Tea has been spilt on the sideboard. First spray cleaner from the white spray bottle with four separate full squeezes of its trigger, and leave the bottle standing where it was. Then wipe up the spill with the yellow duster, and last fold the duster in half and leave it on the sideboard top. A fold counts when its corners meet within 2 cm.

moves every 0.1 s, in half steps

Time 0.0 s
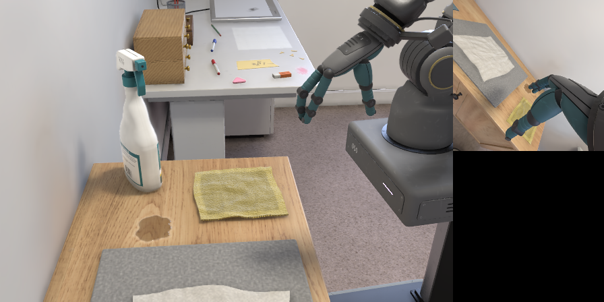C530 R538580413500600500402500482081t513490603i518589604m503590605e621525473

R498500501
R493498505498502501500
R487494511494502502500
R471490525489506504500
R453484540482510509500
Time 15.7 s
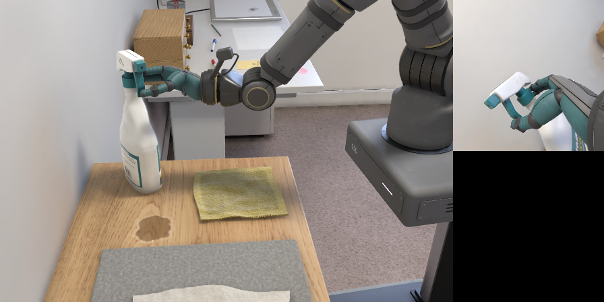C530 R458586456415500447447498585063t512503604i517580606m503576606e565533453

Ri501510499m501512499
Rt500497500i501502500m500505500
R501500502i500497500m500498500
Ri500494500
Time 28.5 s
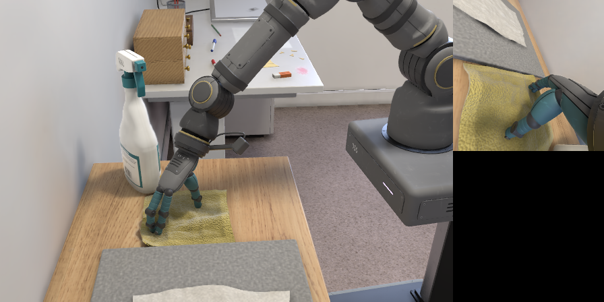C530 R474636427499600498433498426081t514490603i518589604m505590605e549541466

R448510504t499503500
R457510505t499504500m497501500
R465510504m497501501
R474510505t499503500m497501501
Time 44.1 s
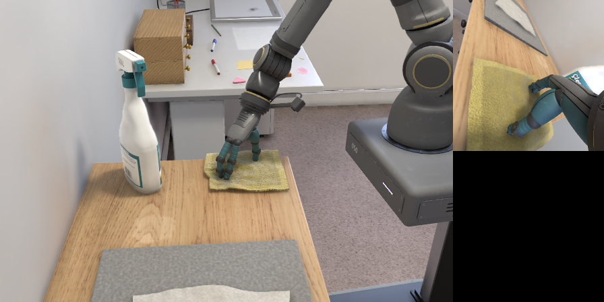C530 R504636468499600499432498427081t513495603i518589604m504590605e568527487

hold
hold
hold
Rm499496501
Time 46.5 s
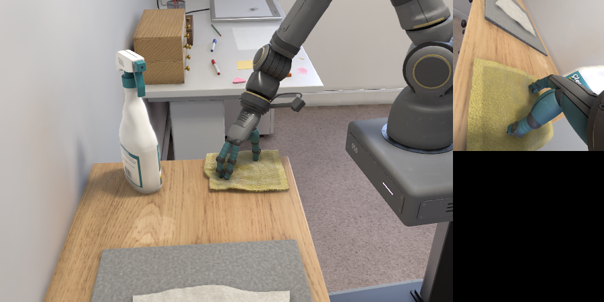C530 R504636468499600499432498426081t513495603i518589604m503590605e568527487

hold
hold
hold
Rt503499500
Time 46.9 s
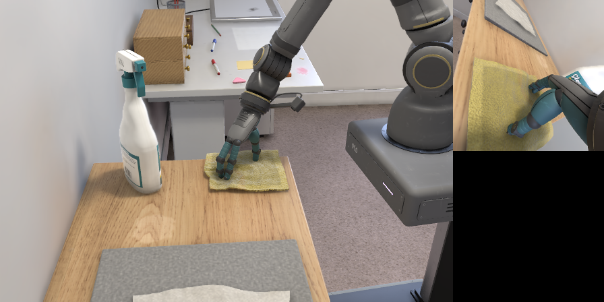C530 R504636468499600499432498426081t513495603i518589604m503590605e568527487

hold
hold
hold
Rt502500500
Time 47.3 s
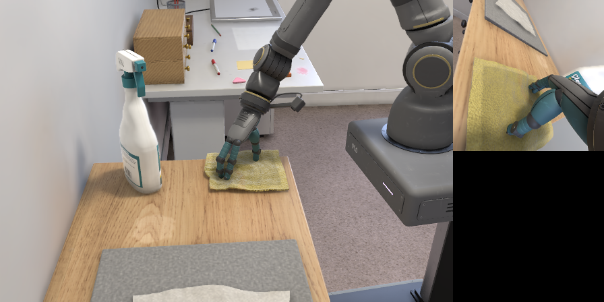C530 R504636468499600499432498426081t514495603i518589604m503590605e568527487

hold
hold
hold
hold
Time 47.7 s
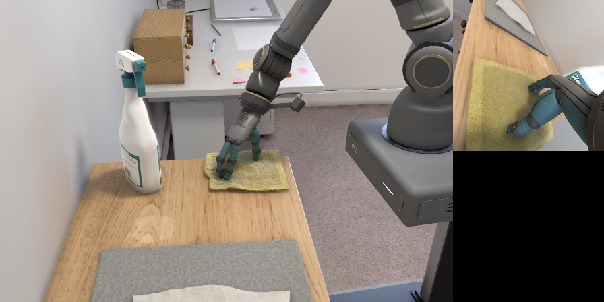C530 R504636468499600499432498426081t514495603i518589604m503590605e568527487

hold
Rt501500500
hold
hold
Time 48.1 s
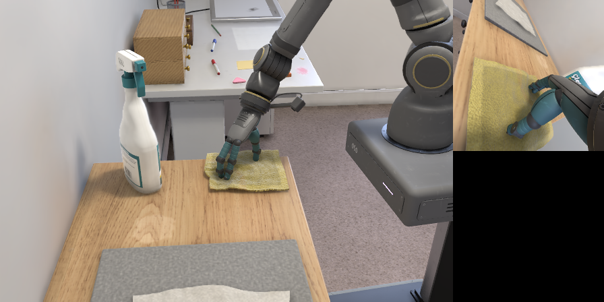C530 R504636468499600499432498426081t514495603i518589604m503590605e568527487

hold
hold
hold
hold
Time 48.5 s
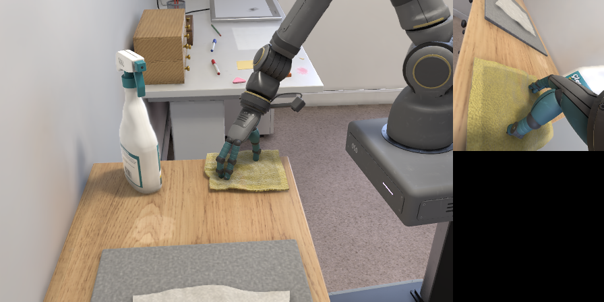C530 R504636468499600499432498426081t514495603i518589604m503590605e568527487

hold
hold
Rt501500500
hold
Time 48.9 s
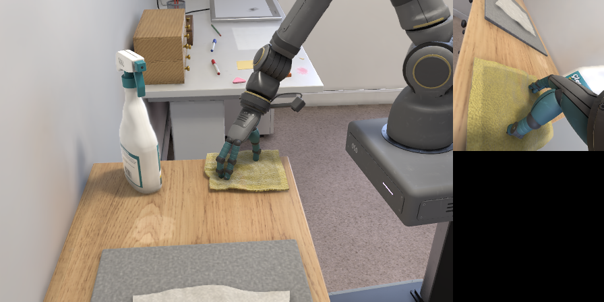C530 R504636468499600499432498427081t514495603i518589604m503590605e568527487

hold
hold
Rm500495500
hold
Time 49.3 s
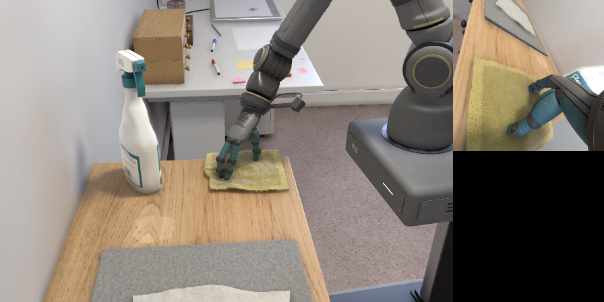C530 R504636468499600499432498427081t514495603i518589604m503589605e568527487

hold
hold
Rm500496501
hold
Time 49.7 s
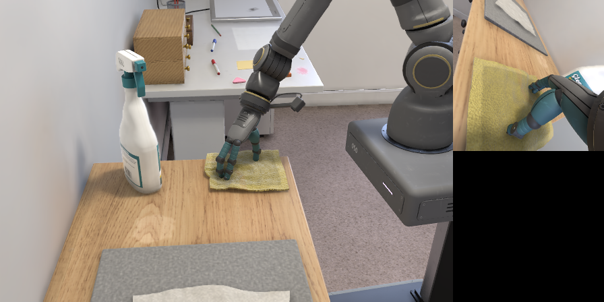C530 R504636468499600499432498427081t514495603i518589604m503589605e567527487

Rm500497502
hold
hold
hold
